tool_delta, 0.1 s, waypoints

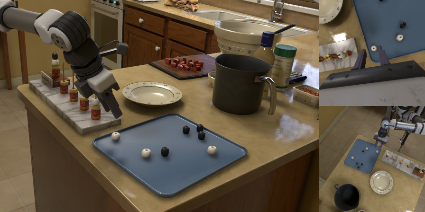R -88 374 795, 37 89 28, 61 0 -80, 33. Camera 466, 3 41 91, 100 -7 0

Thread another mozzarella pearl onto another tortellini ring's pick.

R508565530499501501500
